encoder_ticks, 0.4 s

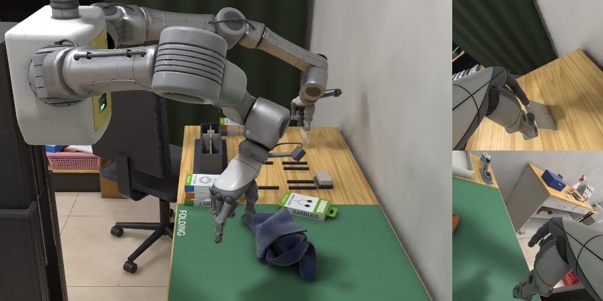R joints 96 69 -109 129 107 -92 -152, 446 -338 1014, -1 0 -100, -72 -70 1, 53, tips 11 4 134, 16 99 135, 7 47 80, -11 44 71. L joints 79 43 -118 35 -87 73 -64, 731 486 891, 3 1 -100, 22 -98 0, 7, tips 17 -35 122, 18 -68 124, 7 -47 73, -11 -45 65. Torso joints 794. Base. Camera 387 -1277 1636, 4 90 -43, 100 -3 2
3142,2829,807,3520,3262,997,315,53,11,4,134,16,99,135,7,47,80,-11,44,71,2951,2535,710,2443,1056,2884,1318,7,17,-35,122,18,-68,124,7,-47,73,-11,-45,65,794,0,0,2048

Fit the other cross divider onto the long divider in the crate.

3142,2829,807,3521,3262,997,315,53,11,4,134,16,98,135,7,47,80,-11,44,71,2997,2573,724,2500,1109,3043,1363,0,17,-38,121,19,-65,122,7,-47,73,-11,-45,65,794,0,0,2048
